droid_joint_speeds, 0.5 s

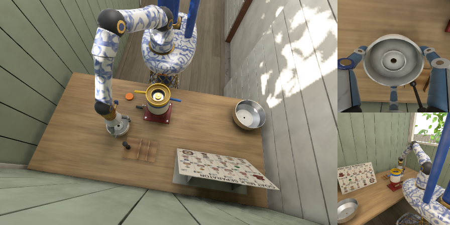R joints 29 58 15 86 -21 39 -69, 560 -168 62, 0 0 -100, 43 90 0, 121, tips 0 -70 148, 60 34 148, -59 34 148. Torso joints 575. Base. Camera 800 120 942, -39 -1 -92, -16 98 6

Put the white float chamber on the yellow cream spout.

[0.01, -0.56, 0.12, 0.36, 0.11, 0.20, 0.06, 0.25, 0.000, 0.002, 0.000, 0.000, 0.000, 0.000, 0.004, 0.000, -0.002, 0.000, 0.000, 0.000, 0.000]
